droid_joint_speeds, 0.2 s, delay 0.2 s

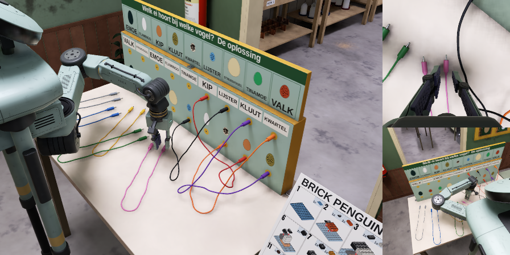R joints -59 101 83 134 -97 -89 -109, 581 -39 43, 9 6 -99, 54 -84 0, 26. Torso joints 603. Base. Camera -58 -990 922, 52 63 -58, 77 -64 0

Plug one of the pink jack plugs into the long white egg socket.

[0.01, -0.06, 0.12, 0.02, 0.12, 0.04, -0.03, 0.78, 0.000, 0.000, 0.000, 0.00]
